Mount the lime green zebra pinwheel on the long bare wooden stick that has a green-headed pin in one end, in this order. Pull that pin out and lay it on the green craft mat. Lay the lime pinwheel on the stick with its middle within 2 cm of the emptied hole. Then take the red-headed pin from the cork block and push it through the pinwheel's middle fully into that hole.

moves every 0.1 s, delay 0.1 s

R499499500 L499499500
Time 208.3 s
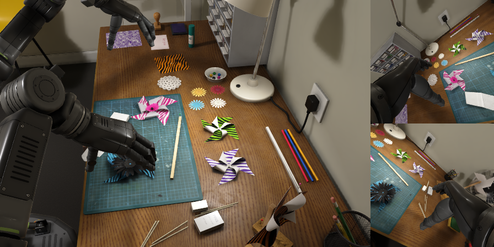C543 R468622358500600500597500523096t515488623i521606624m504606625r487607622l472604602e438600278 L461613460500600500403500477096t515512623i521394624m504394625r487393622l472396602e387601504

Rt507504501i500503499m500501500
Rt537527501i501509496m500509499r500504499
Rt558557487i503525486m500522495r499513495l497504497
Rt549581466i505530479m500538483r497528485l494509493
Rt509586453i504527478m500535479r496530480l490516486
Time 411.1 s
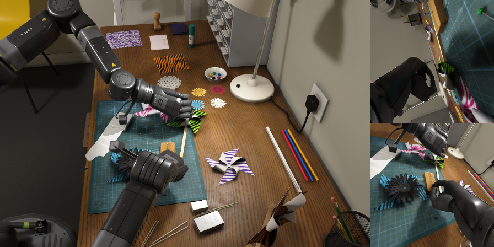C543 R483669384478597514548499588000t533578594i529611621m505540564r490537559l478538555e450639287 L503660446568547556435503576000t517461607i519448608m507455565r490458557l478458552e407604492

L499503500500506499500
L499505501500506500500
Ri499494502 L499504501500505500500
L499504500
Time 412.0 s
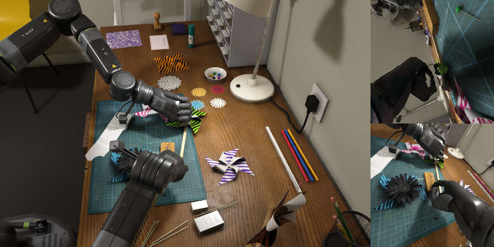C543 R483669384478597514548499588000t533578594i529610621m505540564r490537559l478538555e450639287 L503663446573547550442504581000t517461607i519448608m507455565r490458557l478458552e406607494

hold
L500500501
Ri498494502
L499501501
L499501500
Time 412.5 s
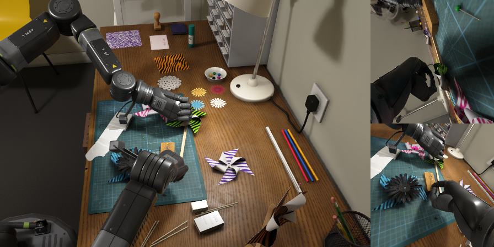C543 R483669384478597514548499588000t533578594i529610622m505540564r490537559l478538555e450639287 L503663446573547550442504581000t517461607i519448608m507455565r490458557l478458552e406607495

L499502500
Ri499495501 L499501500
hold
Ri499496501
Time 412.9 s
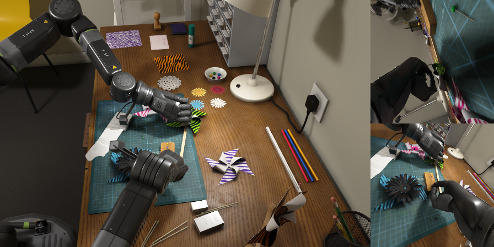C543 R483669384478597514548499588000t533578594i529610622m505540564r490537559l478538555e450639287 L503664446573547550442503581000t517461607i519448608m507455565r490458557l478458552e406608495

Ri499495501
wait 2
Ri498494502
Ri498493502
L500499499
Ri498493503 L500500499
Ri498493503
L499500499
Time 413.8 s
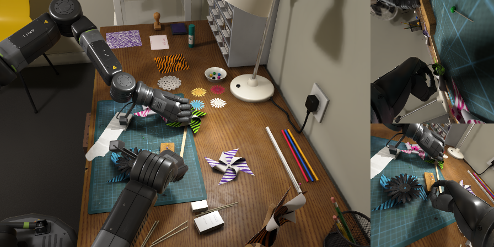C543 R483669384478597514548499588000t533578594i529609621m505540564r490537559l478538555e450639287 L503664446573547550442503581000t517461607i519448608m507455565r490458557l478458552e406608495

Ri499495502
L499499499
hold
hold
